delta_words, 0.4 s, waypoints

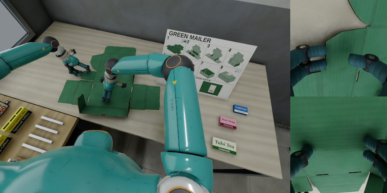R -207 685 387, -32 95 -2, -6 -4 -100, 81, tips 0 -50 145, 12 47 146, -12 48 147. L -364 684 522, 34 94 -1, 94 -34 -6, 29, tips 0 22 129, 12 -24 132, -12 -24 132. Base. Camera 706, 1 88 47, 100 -1 0

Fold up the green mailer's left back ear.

R right 2 down 13 near 3 tipaway 0 open 10t500495500i500510501m500500500 L right 12 up 26 near 1 tipnear 1 tipright 13 close 7t500500500i500506498m500507498 B500500500
